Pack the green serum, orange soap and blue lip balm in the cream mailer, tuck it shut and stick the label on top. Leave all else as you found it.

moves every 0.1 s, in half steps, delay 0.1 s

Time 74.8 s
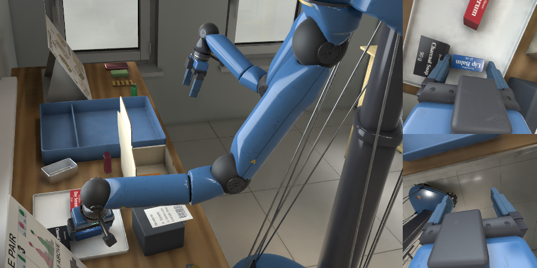C531 R501699662475597493473500596094e570668614 L437728494479588542589500546084e528665482

L502498499498500501480
hold
hold
L500500500
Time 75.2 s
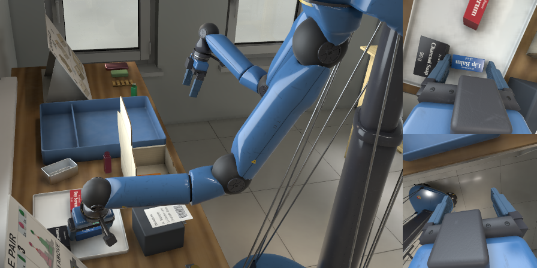C531 R501699662475597493473500596094e570668614 L438728494478589541589500546084e529665482

hold
hold
L500498500
L500482500500500500494
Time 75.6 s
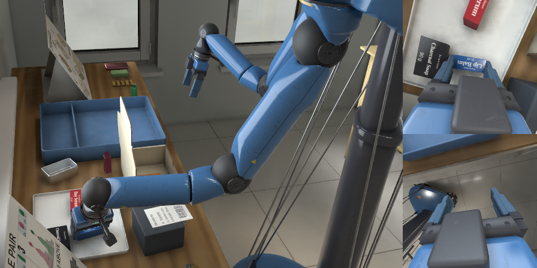C531 R501699662475597493473500596094e570668614 L437728494478589541589500546069e529665482

L500466500
L500460500
L500464500
L500478500
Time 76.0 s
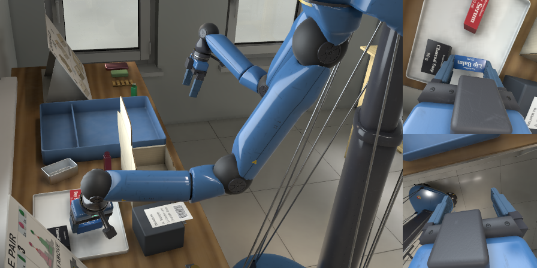C531 R501699662475597493473500596094e570668614 L437720494478589541589501546068e529665482

hold
hold
hold
L504470500
L513440498502502499500
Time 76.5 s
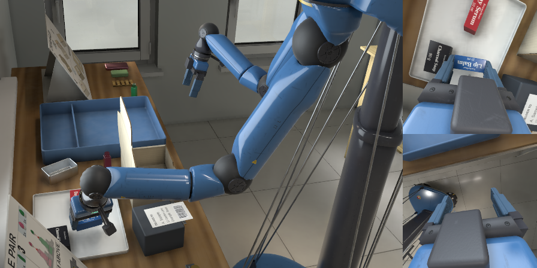C531 R501699662475597493473500596094e570668614 L437720494478589541589500546068e529665482

L543430497502506499500
L578432495500508500500
L604450503493506504500
L615472512481504507500
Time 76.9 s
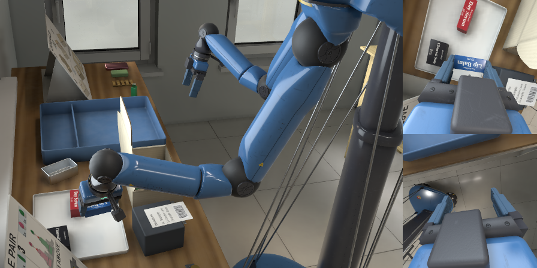C531 R500699662475597493473500596094e570668614 L449704493479589541590502543068e542670484

L618488527468498511500
L614496538461494515500
L610498546462502519500
L602498553470516517500
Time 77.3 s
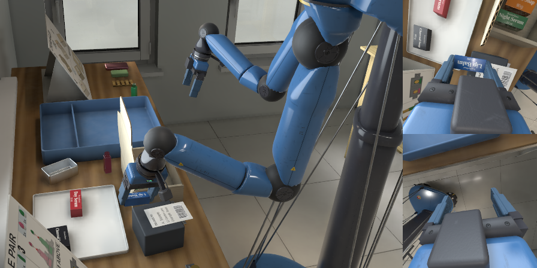C531 R501699662475597493473500596094e570668614 L472701499471593521589518543068e564674488

L573500553494536510500
L544500550515554499500
L523500542527560491500
L509500536532560489500
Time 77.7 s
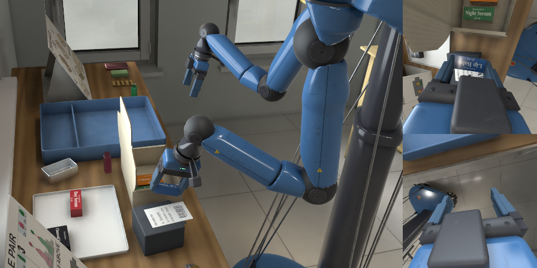C531 R501699662475597493473500596094e570668614 L490701512470592526595527513068e581673486

L502498528530552489500
L501496520522540491500
L503496510512522497500
L501498502504506498500
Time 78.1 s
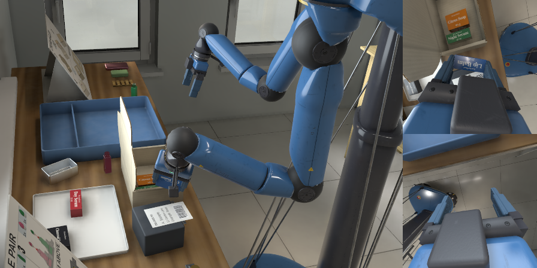C531 R501699662475597493473500596094e570668614 L490701517489586549597521485068e573674488

hold
hold
B500500501
B498497508
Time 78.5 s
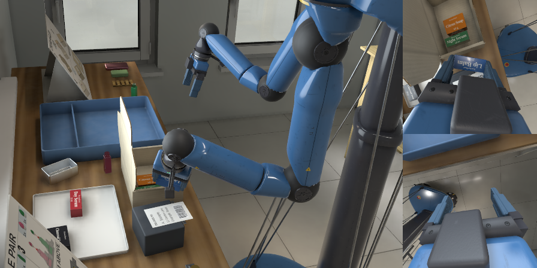C531 R501699662475597493473500596094e570668614 L490700517491585551596521483068e572674488

B494492521
L503498501 B491486536
B488480548
B485476558
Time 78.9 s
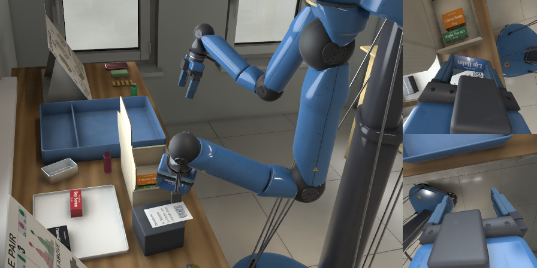C531 R494699657476597491465500594094e567668616 L496700512487585550597520491068e582674490

B484474565
B484473568
B484473569
B485475565
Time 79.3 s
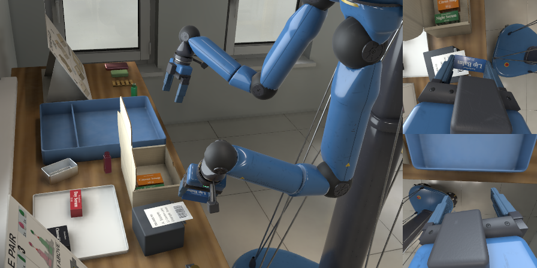C531 R481699644478597486447500585094e561668617 L512700502477586546597521511068e601674498

B487478557
B489482546
B491487533
B495493519
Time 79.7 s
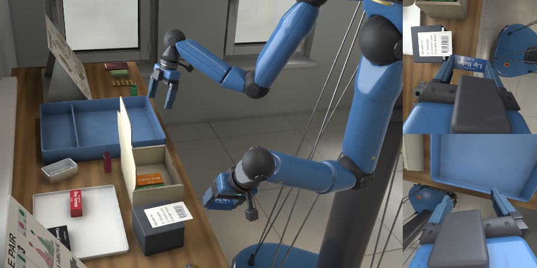C531 R473699631481597483434500575094e556668618 L526700496469586542594521526068e614674505

hold
hold
hold
hold
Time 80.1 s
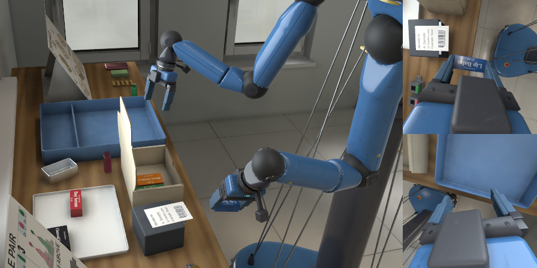C531 R472699629481597482432500573094e555668618 L528700495469586541594521528068e614674506

hold
R486492485495484503489 L484500526499500498500
R468486462491466504473 L464502549500500496500
R455482449487454506500 L443504570502500495500
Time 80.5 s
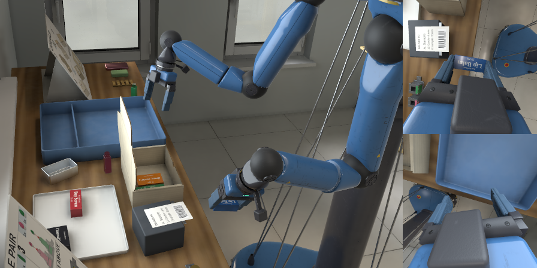C531 R471698627481596480429501570094e554668618 L527700497469586541594520528068e614674505

R447480441484448508460 L430504588504500494500
R447476441484446508466 L425504597503500492500
R451476442484446508470 L424504600503500492500
R458478451487454509500 L424502600502500495500
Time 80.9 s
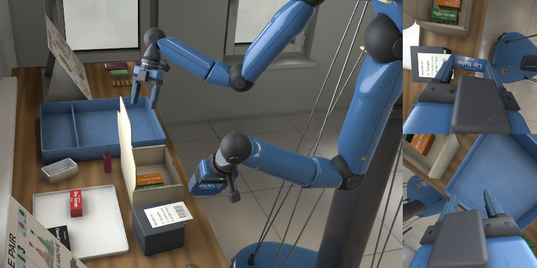C531 R458693613489592461405502532048e538660619 L510702518475587542595513528068e598673503

R468482462488464508500 L424502600502500495500
R482490478493480504500 L424502600503500492500
R495496494498494501500 L424502600503500492500
L424502600502500495500
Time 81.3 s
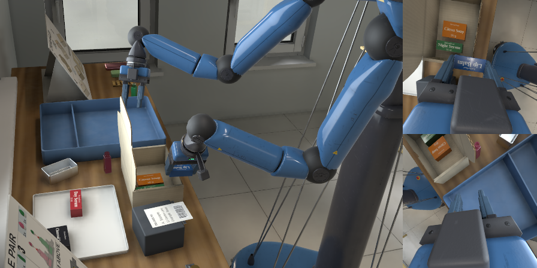C531 R453690606495588453401500510040e532655619 L492703540481588543596507528068e579668508

L424504600502500495500
L425508597503500492500
L430516588504500494500
L450542556501500497500
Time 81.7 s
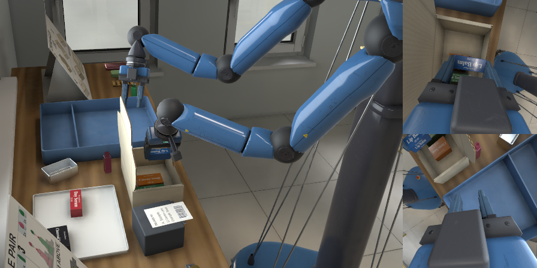C531 R453690606495588453401500510040e532656619 L476705562486588545596501527068e559657517

L473568522
L487578504
L491574495
L495560494
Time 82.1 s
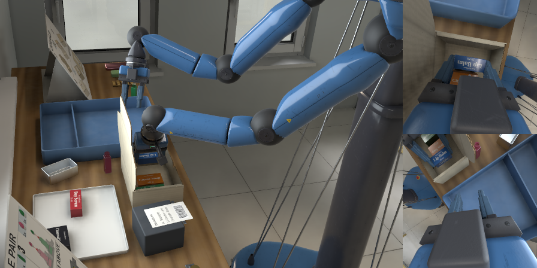C531 R453690606495588453401500510040e532656619 L470720568487588545596500527068e552651520

L498544496500498500512
R500500500 L501522497
L499506498
hold
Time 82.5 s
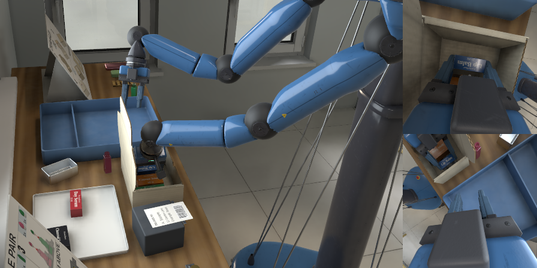C531 R453690606495588453401500510040e532656619 L469728567487588545596500528074e550649520

hold
hold
hold
hold
L500468500
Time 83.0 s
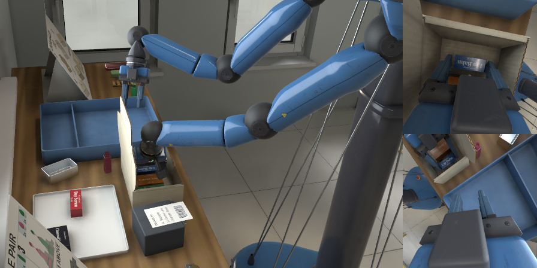C531 R453690606495588453401500510040e532656619 L469728567487588545596500528080e549649520

L502436499
L505412491
L508404476500502500490
L517422440497502499500
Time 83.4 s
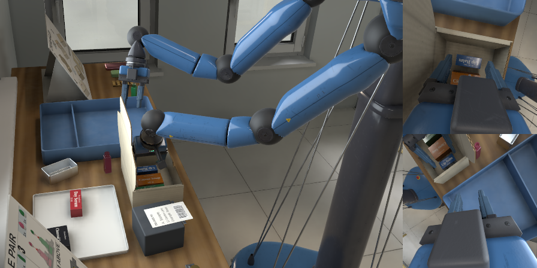C531 R453690606495588453401500510040e532656619 L470716566487588545596500528080e554653519

L528448402496500497481
L534466383496500497500
L536474378495500498479
L535478376495500498500
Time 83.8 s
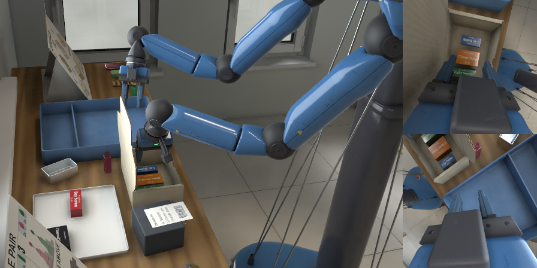C531 R453690606495588453401500510040e532656619 L475702547487590543596501528061e561659511

R499500498500498500500 L533478377495500498491
R488498484504486500500 L524476377494500496500
R474496470510472502500 L509474382492502497497
R466494463513468503500 L475468399492502497500
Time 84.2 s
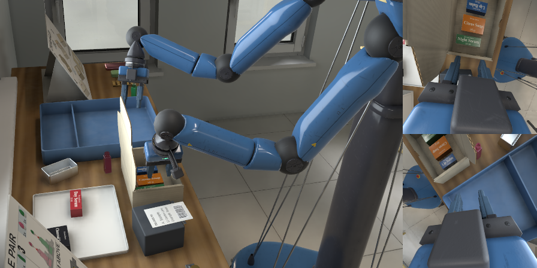C531 R451690604498589455400499503040e528652617 L483696517488592538596501528040e566663499

R465494461514466502500 L445466420492500497500
R467496465512466501500 L436470447
R470496470510470502500 L441478471496500500500
R482496482507484501500 L465486488496500500500
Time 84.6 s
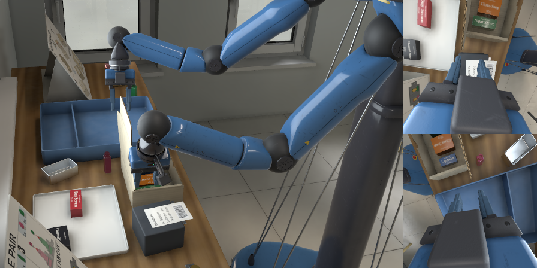C531 R443689595508593464403499477040e517642612 L472690501490593534596500528040e553653494

R495496494503496501500
hold
hold
hold
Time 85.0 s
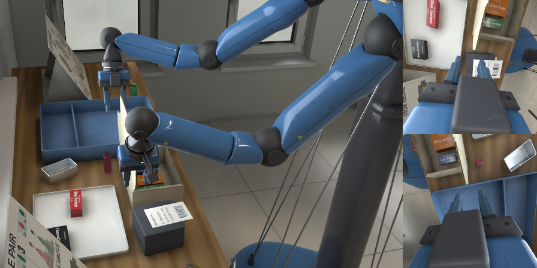C531 R442689594509594467404499472040e516641611 L469689501490594533596501528040e552652494

R500500500
L499500498
L499500498
R502498499
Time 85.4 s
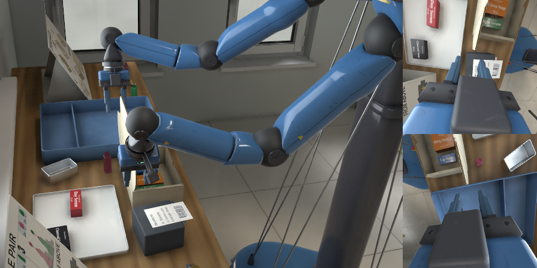C531 R442689594509594467404499472040e516641611 L469689501490594533596501528040e552652494

hold
hold
hold
R506498486504498500500 L500498518496500497500
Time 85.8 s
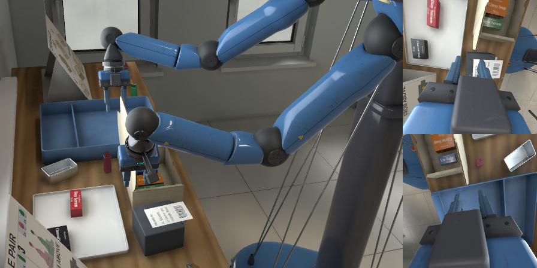C531 R442689594509594467404499472040e516641611 L469689500490594533596501528040e552652494

R515496471510498502494 L501494538492500497494
R516496461510500502500 L495494545492500497500
R515496457508500503490 L491496545492500497490
R511496459508500503500 L490496543492498497500
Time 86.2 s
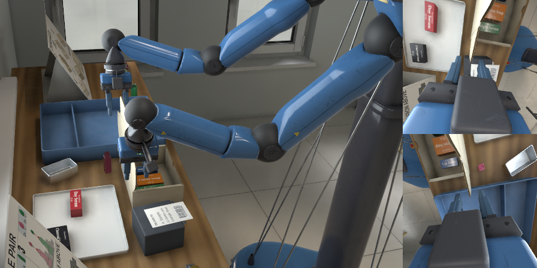C531 R445688587508596473404500472039e519644607 L468688508492596528596500528040e550652498

R511498463507500501500 L491496536492500497500
R507498479504500500500 L494498521
hold
hold
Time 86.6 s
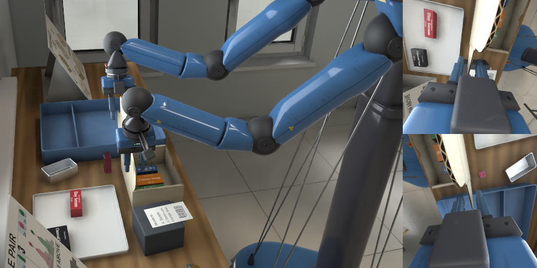C531 R447688581507597477404500472030e521646602 L466688514493597523596500528030e548649502

R500500500500500500470 L500498500500498500470
hold
hold
hold
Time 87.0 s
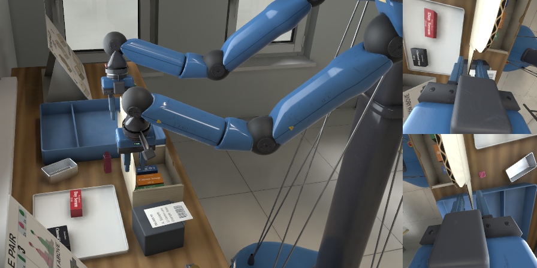C531 R447688581507597477404500472018e521646602 L466688515493597523596500529019e548649502

hold
hold
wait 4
L503498501
hold
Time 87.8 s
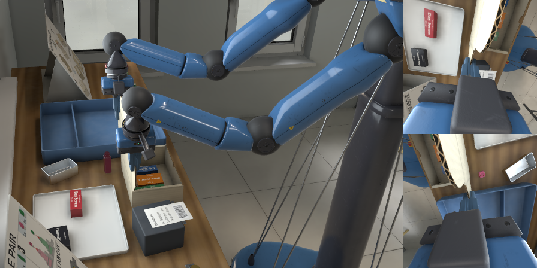C531 R446688581507597477404500472001e521646602 L466688515493597523596500528002e548649502

hold
hold
R507498501498518501500 L506498504501484502500
R514498502499536503500 L513498505499466503500
R518500500499544503500 L517498507501456502500
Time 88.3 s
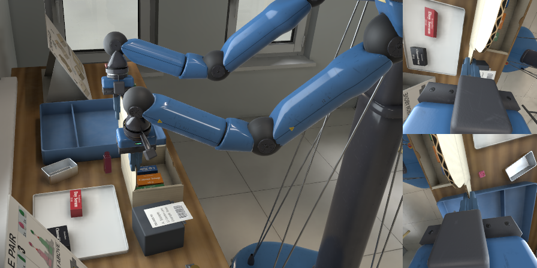C531 R447688581504597476402499481001e524649603 L467688515490597522593501537002e551652503

R520500499498548501500 L516498510501450502500
R520500499498550501500 L514498511500450500500
R516500497498550501500 L512500512502450499500
R515502495498550501500 L512502512503450501500
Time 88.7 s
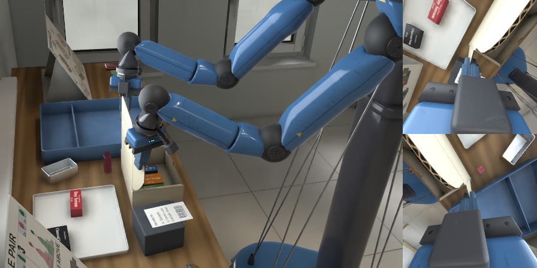C531 R451688581493597476402498518001e532656603 L470687517481597517573502568002e557657505

R517500494498550501500 L513500514501450502500
R519500493497550504500 L512500516502450504500
R519502493495550504500 L512500516501450506500
R518502491494548505500 L512502516501450506500
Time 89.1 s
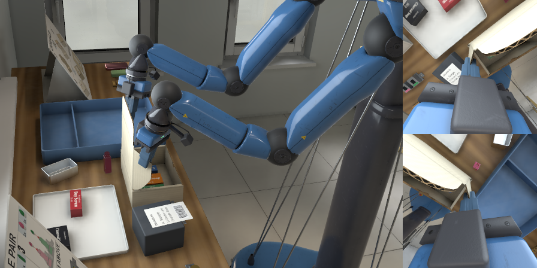C531 R455688580482596479416497554001e540661602 L473688520473596509541503591002e563661508

R520504490494548505500 L511502519504450507500
R520504490493548508500 L511504519502452508500
R519504489493548508500 L511504517503452510500
R517504489491548509500 L509504518503452512500
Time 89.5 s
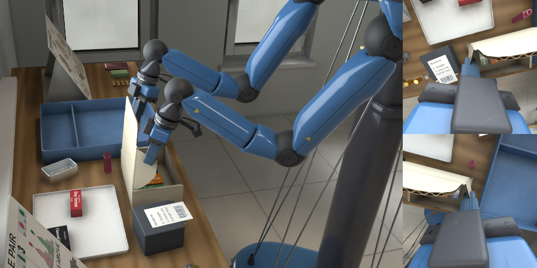C531 R459689578470594483443496582001e550666601 L475689524465594498504504600002e569664512

R517506489489546510500 L510504520504454513500
R521510492486542516500 L513508518505458520500
R524516495485536523500 L518514518502464528500
R530524501484520535500 L527522514496478538500
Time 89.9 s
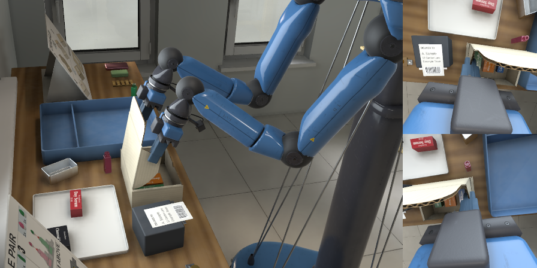C531 R462690576458590487471500596001e558669602 L477690527457590488473500596002e574666514

R535530507485506543500 L532528511490494543500
R534534510489498546500 L535532507486504545500
R529538510490494547500 L531536505484506544500
R525546510491494549500 L527542505483504546500
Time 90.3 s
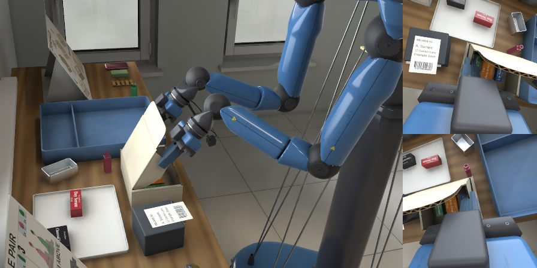C531 R469696577431570482478504597001e584674608 L483696530432570478465496594002e594672511

R524550508490496547500 L524548504484504546500
R520550508493496544500 L518548505484504541500
R516546505493496537500 L513544505487504533500
R510532506498498519500 L508528503494502519500
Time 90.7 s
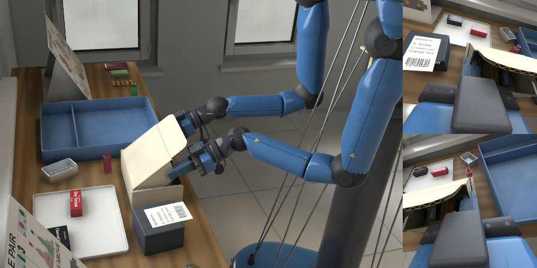C531 R474706579410534473473502596001e604672613 L489706531410534472470498595002e609674504

R504516505502500504500
hold
R501508502502500495526 L498506501502502495526
hold
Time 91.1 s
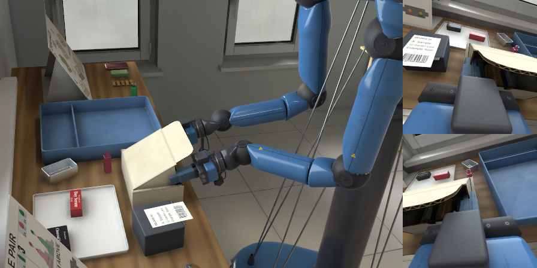C531 R475708579408528473473502596001e604672613 L490708531408528472471498596002e609674504

hold
hold
hold
hold
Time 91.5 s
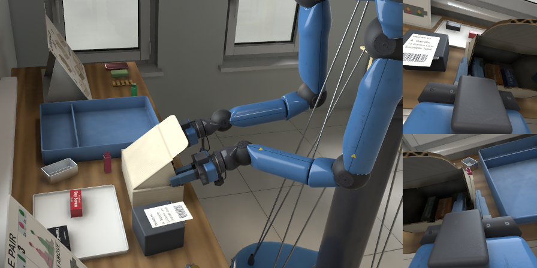C531 R475709579408530473473502596027e604672613 L490709531408529473471498596022e609674504

R504498503 L506496499
R525492510 L529490504
R546486517502498499500 L549484509499500498500
R542478522505492497497 L550474511495504498500
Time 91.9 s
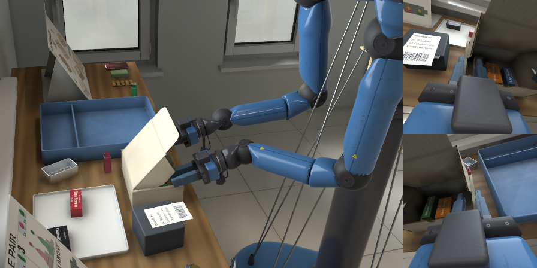C531 R477709581408530473473502596027e607671613 L492708531409530473471498596028e611674503

R528474520506486495500 L541470511490508498500
R517474516508484494500 L536470509489512496500
R504472518513476491500 L528464506485516492500
R489464523519464489495 L523452506477522489500
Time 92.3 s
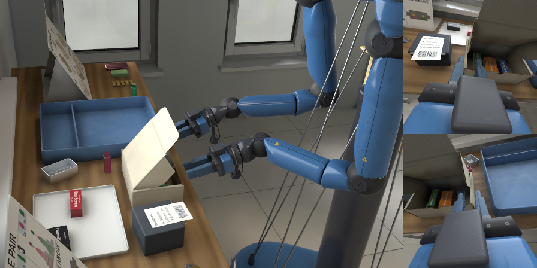C531 R485703586414536465462497592024e614669609 L503701534408531478479506598028e619673496

R480460528523456484490 L521446507472528489503
R477458529526450481500 L520440508469532486500
R472458529530446479495 L519436511466536485500
R461468521530444479500 L511438517462540485500
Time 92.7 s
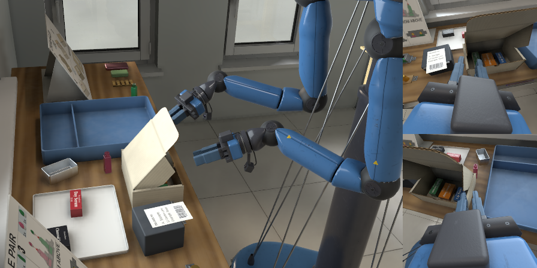C531 R481695590431551448436489576014e600673606 L507690536408537489499525597031e624672492

R450480507530446479500 L500444522458542483500
R436494487530448479500 L484452530455544482500
R427508469530448479497 L472460534455546480500
R421514461528450480500 L464464536455548480500
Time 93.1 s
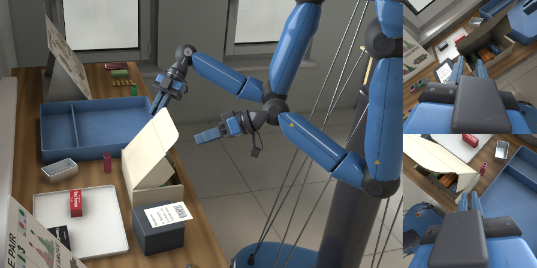C531 R469690591469574440407488535003e558669613 L507677542414550507537553576031e619673498

R420514459526452481495 L464466536455548480500
R429514459525456483500 L468470534457544481500
R438512459522460487500 L473474531461540484500
R457514450519466489500 L477478527470530488500
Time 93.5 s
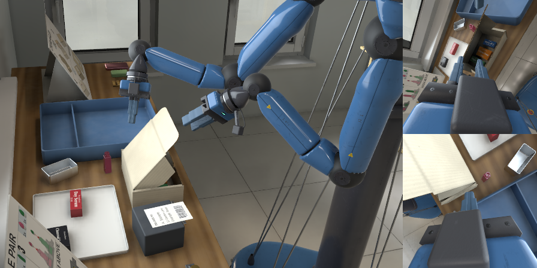C531 R452694581500587451400499497000e528653608 L499669549427567516567564537031e599673509

R485516434513478491500 L484488521483516493500
R509518422511486495500 L489498519494508496500
R518518418508490498500 L492500515
R520518419505490497500 L494502514
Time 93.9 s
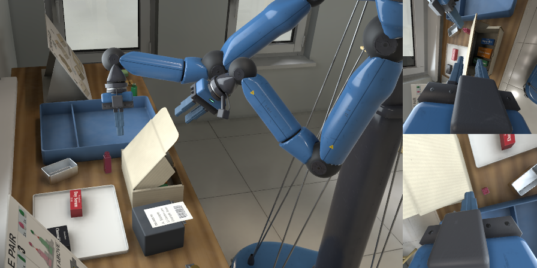C531 R449697568513591460402506481000e521646601 L495668554433572516574564521031e592671513

R519518421505490497500 L492504515
R517518425505492497500 L491504513
R514516433503492496500 L491502513
R511510450501494497500 L494500510
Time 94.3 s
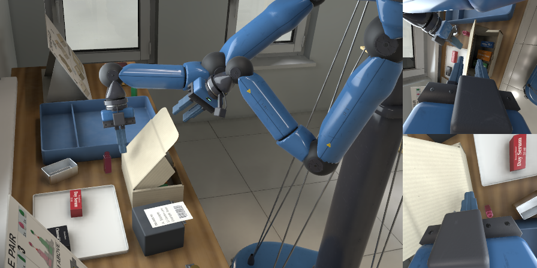C531 R454702548519592466404510473000e519642589 L493668557433572516574564521031e590671515

R506504477502498499500
hold
hold
hold
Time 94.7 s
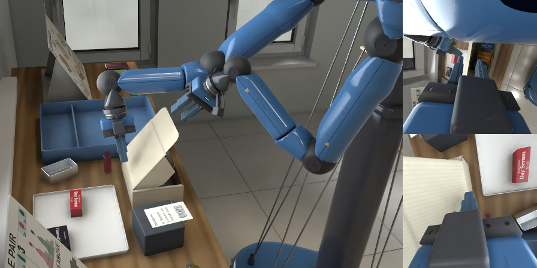C531 R455703544520592467405511472000e519641587 L493668558433572516574564521031e589671515

hold
R500518500 L490516498498498501494
R503534501 L479530497499498503490
R503530501 L478530495
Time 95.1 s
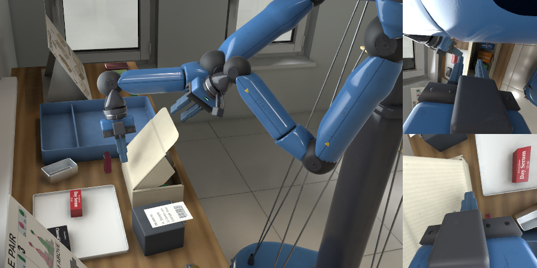C531 R455705544520592467405511472000e519641587 L492670558432572515573564522031e590671515

R501522502 L482522495500500500494
R501516502 L484520495
R503512501 L484518495
R502508499 L492510497
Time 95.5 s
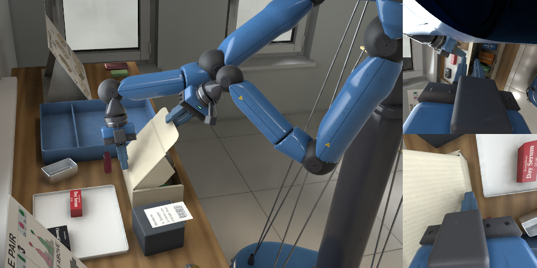C531 R456711544520592467405511472000e518640587 L487676557432572515573565522018e589671514

hold
L500500500
L500500500500498500482
hold
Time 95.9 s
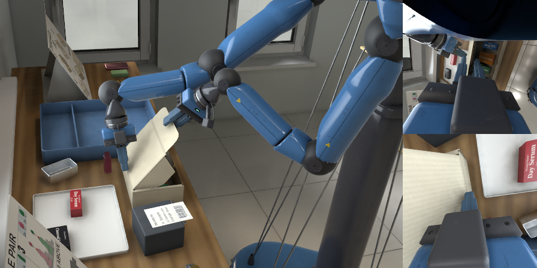C531 R456711544520592467405511472000e518640587 L486677556432572515573565522018e589671514

hold
hold
hold
hold
